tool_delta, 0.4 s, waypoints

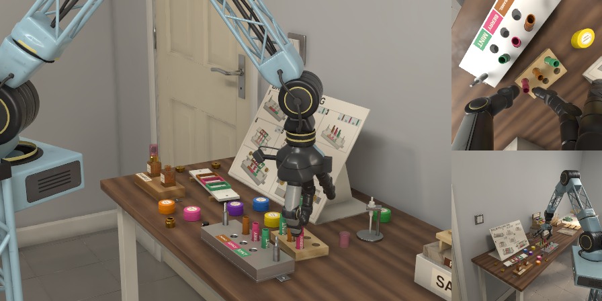R 156 570 1340, 3 100 6, 41 -7 91, 27, tips 0 -26 176, 30 123 159, 0 24 178, -30 124 157. Base. Camera 1452, 0 30 96, 100 0 0

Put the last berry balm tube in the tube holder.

R499499512500500500490t500505500i500502498m500493500r500500500 B500500500
